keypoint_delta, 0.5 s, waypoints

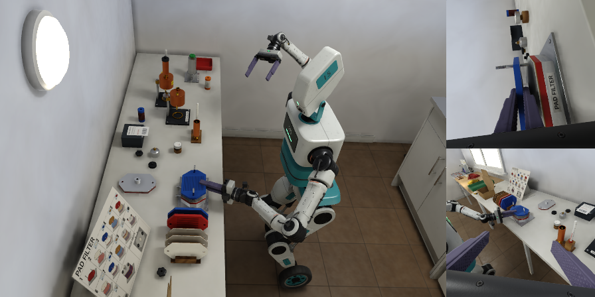R 269 1163 1844, -45 50 -74, -72 28 63, 128. L 4 1476 1332, -92 9 39, 10 100 1, 12. Base. Camera 1553, 5 68 73, 100 -7 0

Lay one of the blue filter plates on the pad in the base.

R500500500 L500506500503522500497493500 B500500500
